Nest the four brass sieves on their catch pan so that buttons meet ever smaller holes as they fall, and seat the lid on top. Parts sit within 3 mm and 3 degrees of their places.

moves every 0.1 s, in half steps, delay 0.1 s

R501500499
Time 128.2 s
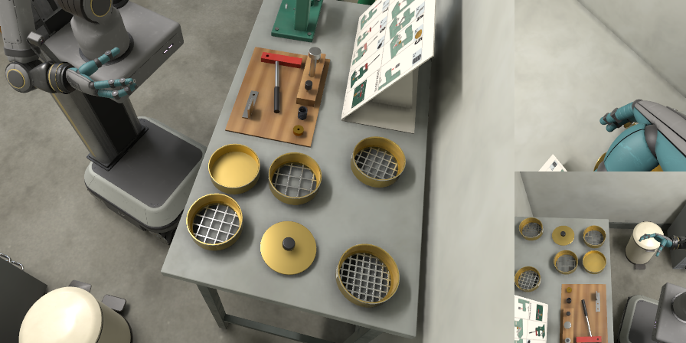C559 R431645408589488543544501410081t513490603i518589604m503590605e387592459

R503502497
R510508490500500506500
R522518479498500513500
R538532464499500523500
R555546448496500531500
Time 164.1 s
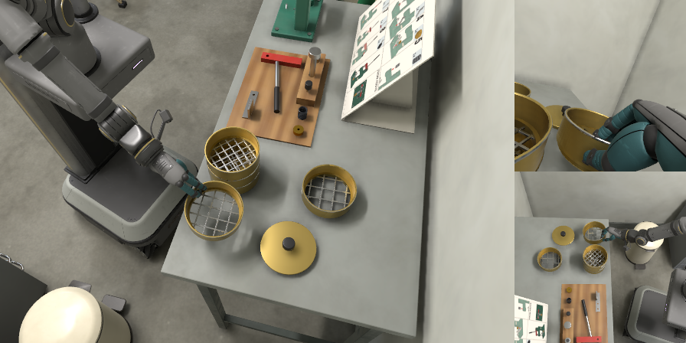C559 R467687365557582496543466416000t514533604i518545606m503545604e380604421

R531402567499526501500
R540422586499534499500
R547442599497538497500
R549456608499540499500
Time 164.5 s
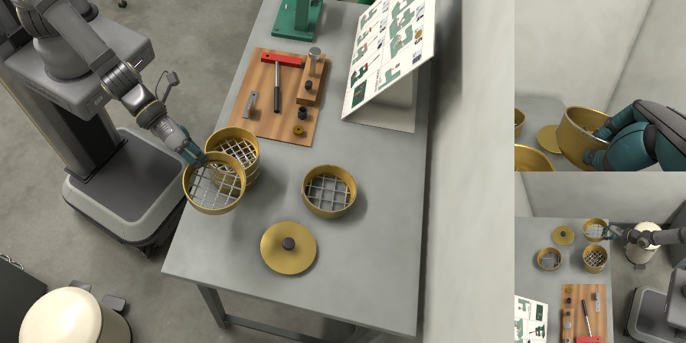C559 R471672373555583488532467411000t514533604i518545606m503545604e386595438

R550476615500542500500
R549492619501544501500
R542508609501540501500
R534518586501532501500
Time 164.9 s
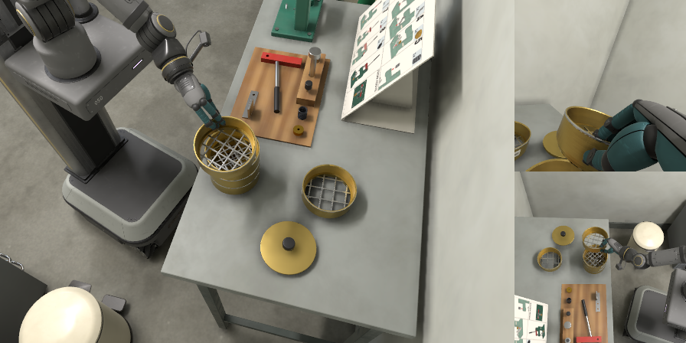C559 R480666392552582475509465407000t514533604i518545606m503545604e391593450

R521520554501520501500e539516486
R511512526t499511496
R503504509500504500500
hold
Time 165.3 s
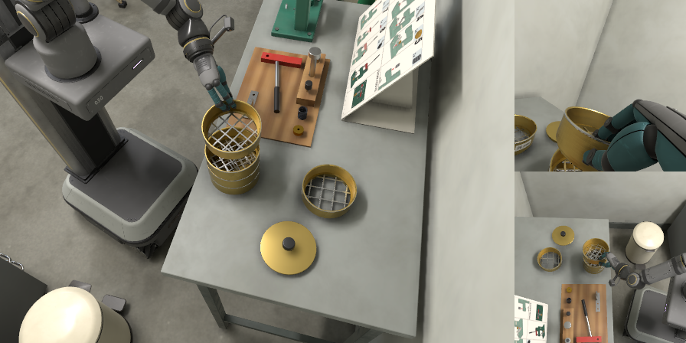C559 R485669404547582468496466406000t514533604i518545606m503545604e398595448

hold
hold
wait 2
R499498496
hold
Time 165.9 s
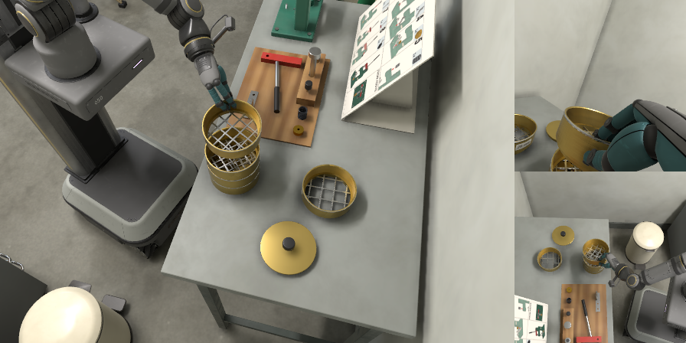C559 R485669404547582468495466406000t513533604i518545606m503545604e398595448

hold
R500498497
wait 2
R497506497501500499500
R495514494504502496500
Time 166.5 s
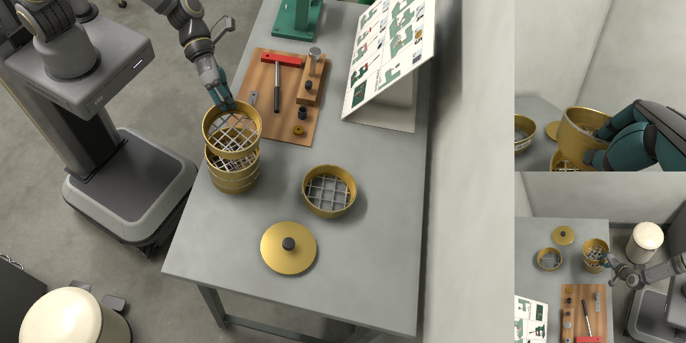C559 R485670403547582468495467406000t513533604i518545606m503545604e398595448

R493522493507502496500
R493526493507502496500
R495526494506500497500
R496524496
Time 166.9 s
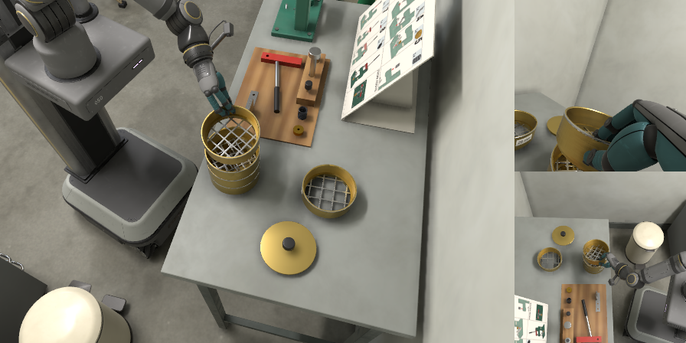C559 R484674402549583471494471405000t513533604i518545606m503545604e399596447

R497520497
R499518499
R499514499
R499510496
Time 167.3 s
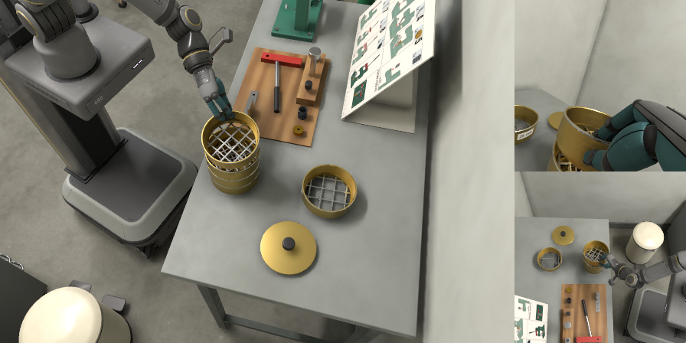C559 R484677402549583472494471404000t513533604i518545606m503545604e400596446

R499506493
R499504493497500500500
R499510496490500501500
R499518501482500501500
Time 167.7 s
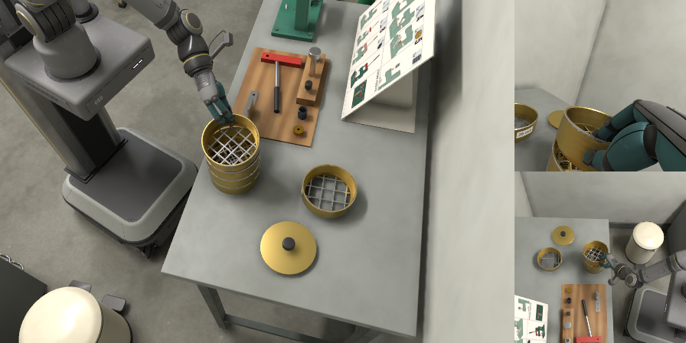C559 R483679401549582471494470405000t513533604i518545606m503545604e401597445

R500524506479500501500
R500524506479500501500
R500518506483500499500
R498514504489500500500
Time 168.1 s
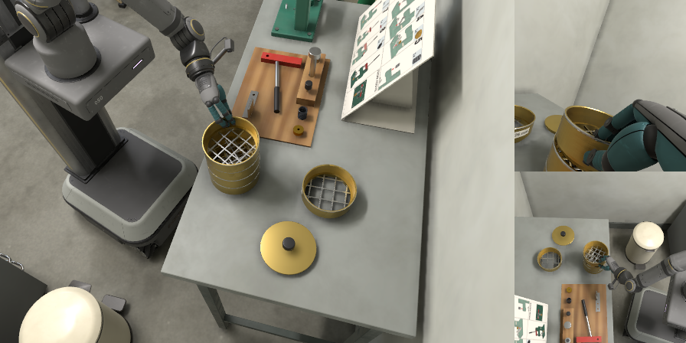C559 R483682402548579462494460409000t513533604i518545606m503545604e405600444

R500508503493500498500
hold
hold
hold
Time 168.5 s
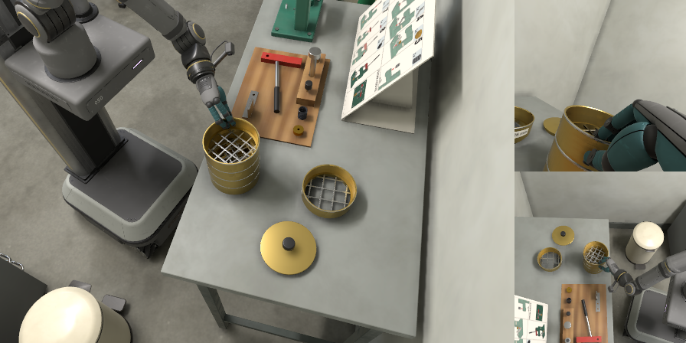C559 R483684402549577459494456410000t513533604i518545606m503545604e408602443

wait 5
Rt500506498i499495498m500499499
Rt500501500i500499500m500499500
Rt500499500i500501500m500501500
Rt500498500i500502500m500502500
R500498500501500501500t500498500i500502500m500503500
Rt500497500i500503500m500503500
Rt500493499i500508499m500507500
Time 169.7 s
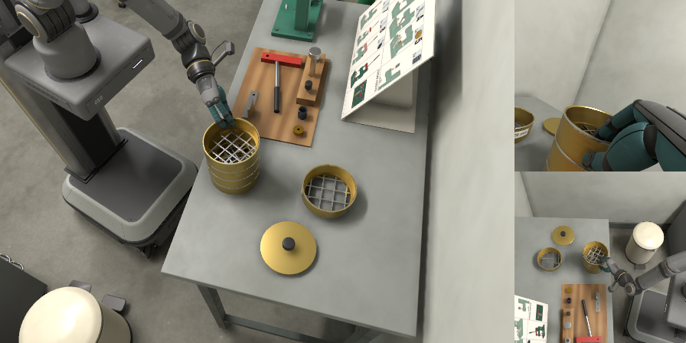C559 R483684402548577459494456410005t513530605i518548606m503547605e408602443

R499500499t500494499
Rt500496500
R499496499i500502500
R499478499t500494501i500506501m500507501
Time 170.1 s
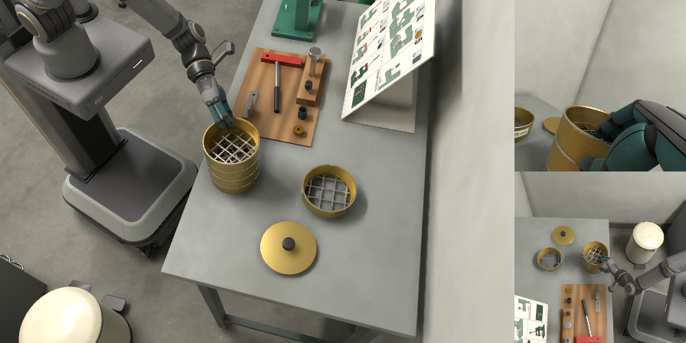C559 R483684402548578459494457410017t513524604i518555605m503553605e408601443

R500456500t500491500i500508500m500510500
R500436500m500508500
R506428497
R531436490
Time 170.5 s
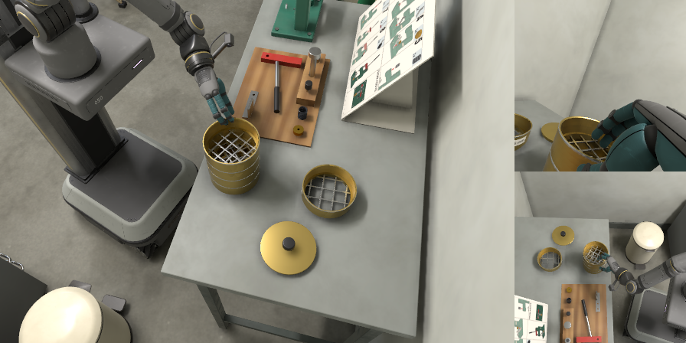C559 R483676403548578459494457410033t513517604i518562605m503562605e405599445

R566454482503500500500
R596482476507500502500
R608506472508500500500
R608528472508498500500
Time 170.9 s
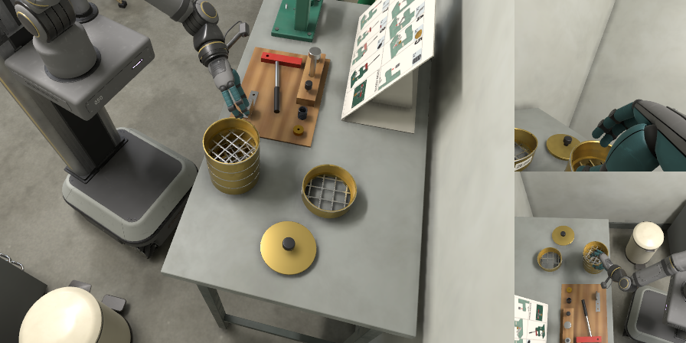C559 R495669400548579461494459409035t513516604i518563605m503563605e405599445

R604546473506498500500
R593566476506498500500
R583580480506500500500
R566590482506500500500
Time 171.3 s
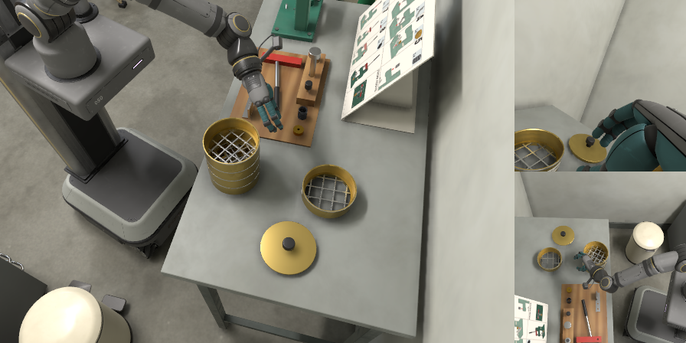C559 R512677396547581465495463407035t513516604i518563605m503563605e418611440

R550592486
R530580491503498500500
R517560495
R509534497
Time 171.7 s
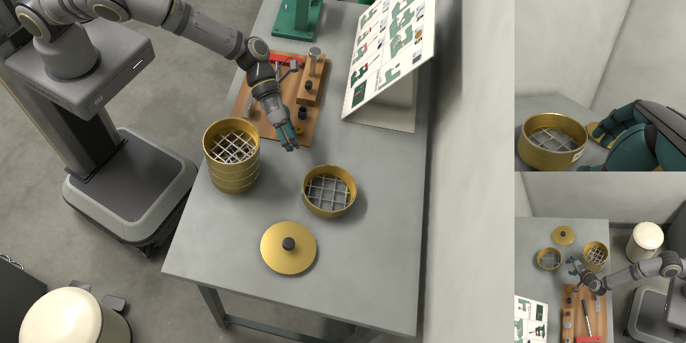C559 R521693394547582467495465406035t513516604i518563605m503563605e429627437

R503516497501500499500
hold
R499500499
hold
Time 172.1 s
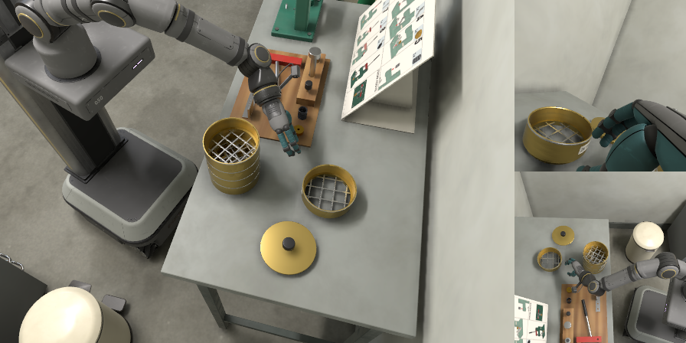C559 R521695393547582467495466406035t513516604i518563605m503563605e430629437

R500496503
R504482513500496500500
R509466530500492500500
R522458559500488500500
R530462582500484500500
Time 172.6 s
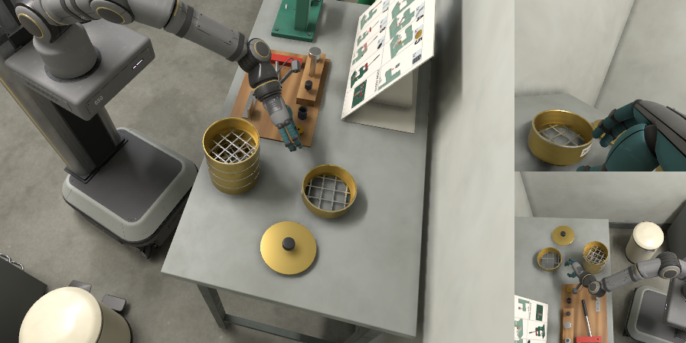C559 R523691398548582469498466406035t513516604i518563605m503563605e429626439

R532478583500486500500
R525494567500488500500
R514502539
hold
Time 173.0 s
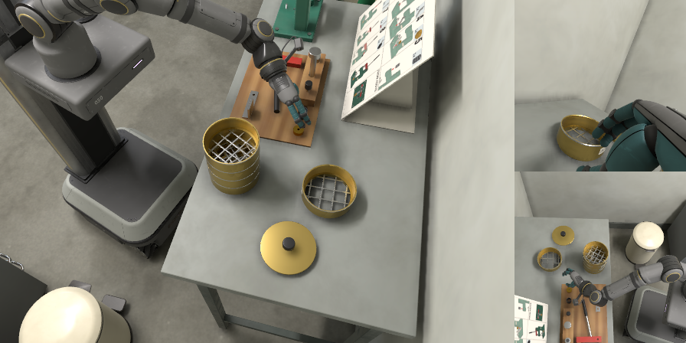C559 R527689410550582472505465406035t513516604i518563605m503563605e430625442

hold
R500500500
hold
B501499500
B506494500
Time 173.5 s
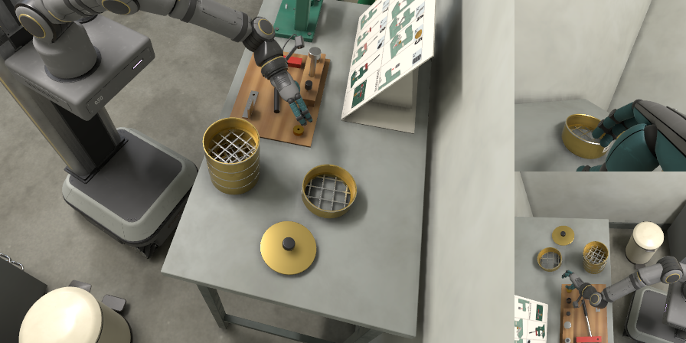C559 R528689411551582473506465406035t513516604i518563605m503563605e430626443

B516483500
B527471500
B535462500
B538459500
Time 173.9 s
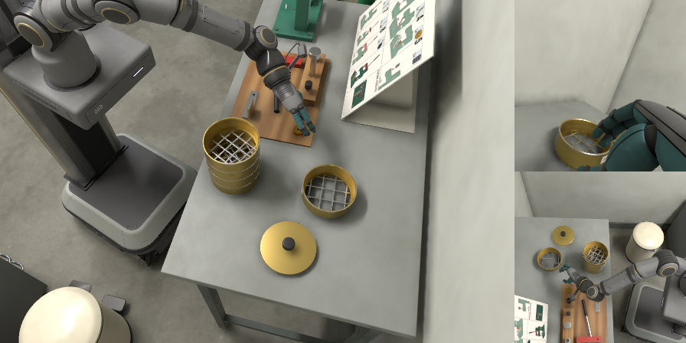C559 R530689400551582473505465406035t513516604i518563605m503563605e432625435

B538460500
B533465500
B524474500
B512486500
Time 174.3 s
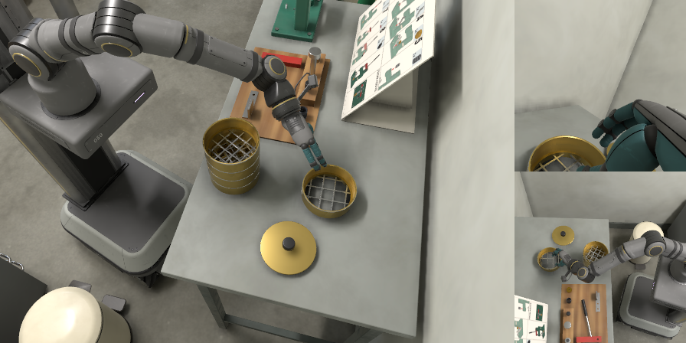C559 R534689377550582473506466406035t513516604i518563605m503563605e436626410

hold
hold
hold
hold
